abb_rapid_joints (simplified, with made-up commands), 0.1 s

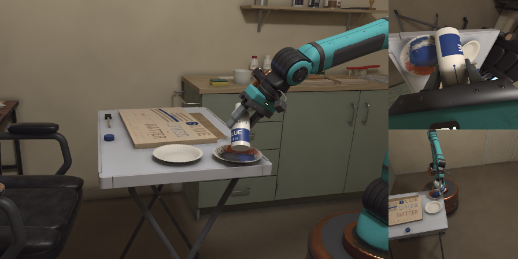R joints -4 -12 119 -23 42 90, 642 -19 115, 55 -22 -80, 82 34 46, 52. Camera 1026 918 413, -25 -92 -30, -97 25 3
MoveAbsJ [-3.8,-12.0,118.8,-22.9,41.9,90.2], v10, fine, tool0;
g_MoveTo 51.6;

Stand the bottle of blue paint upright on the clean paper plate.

MoveAbsJ [-2.9,-10.6,117.4,-24.1,40.8,80.1], v80, fine, tool0;
g_MoveTo 45.6;
